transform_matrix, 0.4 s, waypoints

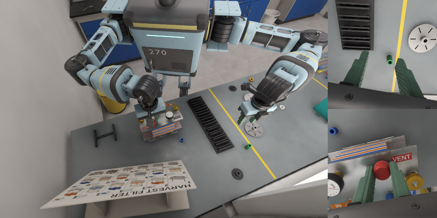R 469 -7 161, 0 0 -100, 50 -87 0, 25. L 405 390 162, 0 0 -100, -34 94 0, 44. Base. Camera 783 121 726, -56 -13 -82, -18 98 -4
right matrix: 0.867 0.498 -0.003 0.469 0.498 -0.867 -0.002 -0.007 -0.004 0.000 -1.000 0.161; gripper: 0.025
left matrix: -0.940 -0.342 0.004 0.405 -0.342 0.940 0.004 0.390 -0.005 0.002 -1.000 0.162; gripper: 0.044
base: 0.000 0.000 0.000

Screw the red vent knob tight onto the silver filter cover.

right matrix: 0.923 -0.384 -0.001 0.470 -0.384 -0.923 -0.002 -0.007 -0.001 0.002 -1.000 0.160; gripper: 0.000
left matrix: -0.939 -0.344 -0.006 0.406 -0.344 0.939 0.008 0.389 0.003 0.010 -1.000 0.162
base: -0.001 0.000 0.000
